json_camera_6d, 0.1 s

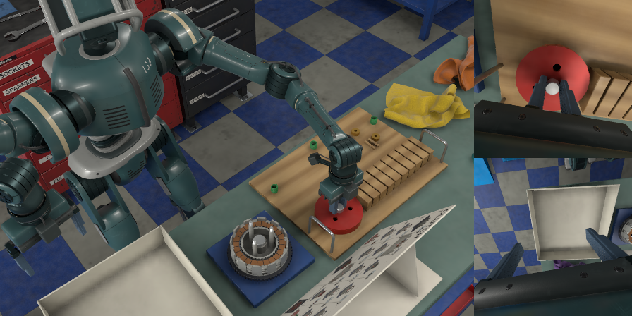R -354 176 1006, 6 66 75, 68 -57 46, 110. L 269 128 1374, 6 67 74, 80 -47 36, 23. Base. Camera 2032, -6 -66 -74
{"right": {"position": [-0.354, 0.176, 1.006], "rotation": [-0.731, -0.479, 0.486, 0.680, -0.573, 0.457], "gripper": 0.110}, "left": {"position": [0.269, 0.128, 1.374], "rotation": [-0.591, -0.574, 0.567, 0.804, -0.474, 0.358], "gripper": 0.023}, "base": [0.000, 0.000, 0.000]}

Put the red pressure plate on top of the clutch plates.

{"right": {"position": [-0.354, 0.176, 1.006], "rotation": [-0.731, -0.479, 0.486, 0.680, -0.574, 0.457], "gripper": 0.110}, "left": {"position": [0.266, 0.105, 1.348], "rotation": [-0.592, -0.573, 0.567, 0.804, -0.475, 0.359], "gripper": 0.000}, "base": [0.000, 0.000, 0.000]}
